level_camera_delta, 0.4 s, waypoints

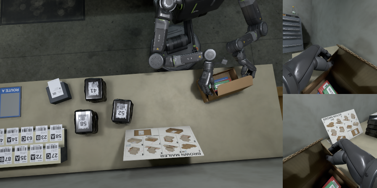R 413 1175 195, 49 61 -62, -69 -17 -71, 0, tips 18 42 124, 22 60 127, 4 53 126, -13 46 121, -28 50 109. L 616 1173 263, -3 60 -80, -97 17 17, 0, tips 18 -44 123, 21 -61 127, 4 -55 125, -12 -49 121, -28 -51 109. Base. Camera 1339, 0 99 15, 100 0 0

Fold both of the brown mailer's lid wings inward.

R497538541488498490500t496510495i499486495m501492495r500500500l500499500 L484538534485504501500t496489496i499516495m500503499r500501500l500500500 B500500500
